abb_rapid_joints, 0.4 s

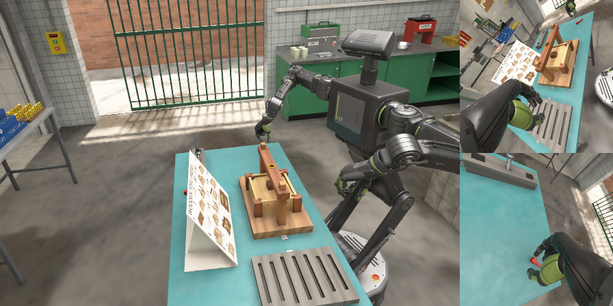R joints 95 99 -117 136 50 -78 99, 286 -406 111, -14 19 -97, 57 -78 -24, 17, tips 15 25 124, 15 69 125, 6 44 74, -10 40 66, -21 39 60. L joints 84 85 -66 100 118 -80 -43, 402 380 311, 1 0 -100, -50 87 -1, 19, tips 15 -30 125, 24 -64 126, 6 -64 125, -10 -41 66, -22 -39 59. Torso joints 456. Base. Camera 997 945 903, -30 -82 -49, -92 38 -6
T_ROB_R: MoveAbsJ [95.4,98.7,-116.7,136.0,50.1,-78.4,98.8], vmax, fine, tool0;
T_ROB_R: g_MoveTo 16.5;
T_ROB_R: Set_thumb [15.0,24.7,124.4];
T_ROB_R: Set_index [15.4,68.8,125.2];
T_ROB_R: Set_middle [6.0,43.6,74.2];
T_ROB_R: Set_ring [-9.6,40.5,65.6];
T_ROB_R: Set_little [-21.0,38.8,59.6];
T_ROB_L: MoveAbsJ [83.8,85.0,-66.3,100.2,118.1,-79.8,-43.2], vmax, fine, tool0;
T_ROB_L: g_MoveTo 19.1;
T_ROB_L: Set_thumb [14.7,-29.6,124.6];
T_ROB_L: Set_index [24.1,-63.6,125.8];
T_ROB_L: Set_middle [6.1,-63.9,125.4];
T_ROB_L: Set_ring [-9.7,-40.6,66.3];
T_ROB_L: Set_little [-21.5,-39.1,59.4];
Set_torso [456.2];
Set_base [0.0,0.0,0.0];

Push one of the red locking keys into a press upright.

T_ROB_R: MoveAbsJ [91.4,101.1,-124.3,127.8,44.1,-66.7,100.8], vmax, fine, tool0;
T_ROB_R: Set_thumb [15.0,24.7,124.5];
T_ROB_R: Set_index [15.3,69.0,125.2];
T_ROB_R: Set_middle [5.9,43.1,74.0];
T_ROB_R: Set_ring [-9.6,40.5,65.4];
T_ROB_R: Set_little [-20.8,38.8,59.6];
T_ROB_L: MoveAbsJ [83.7,85.0,-66.3,100.2,118.0,-79.7,-43.2], vmax, fine, tool0;
T_ROB_L: g_MoveTo 19.3;
T_ROB_L: Set_thumb [14.9,-29.1,124.6];
T_ROB_L: Set_middle [6.3,-64.5,125.4];
T_ROB_L: Set_ring [-9.8,-40.6,66.4];
T_ROB_L: Set_little [-21.1,-39.0,58.9];
Set_base [-0.1,0.0,0.0];
